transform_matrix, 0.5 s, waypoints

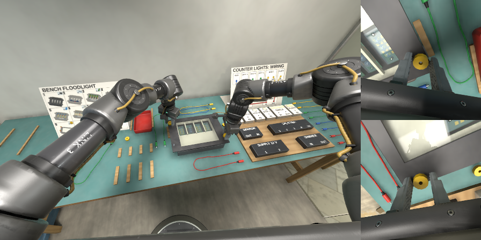R 543 -274 943, 0 0 -100, 100 -4 0, 31. L 649 34 942, 0 0 -100, 51 86 0, 31. Base. Camera 130 -3 1531, 67 -3 -74, -5 -100 0
right matrix: 0.042 0.999 0.001 0.543 0.999 -0.042 0.000 -0.274 0.000 0.001 -1.000 0.943; gripper: 0.031
left matrix: -0.859 0.512 0.000 0.649 0.512 0.859 0.005 0.034 0.002 0.004 -1.000 0.942; gripper: 0.031
base: 0.000 0.000 0.000

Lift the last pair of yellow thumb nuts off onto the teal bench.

right matrix: 0.946 0.323 0.000 0.542 0.323 -0.946 0.001 -0.275 0.001 -0.001 -1.000 0.942
left matrix: 0.158 0.987 0.005 0.650 0.987 -0.158 0.002 0.034 0.003 0.004 -1.000 0.942
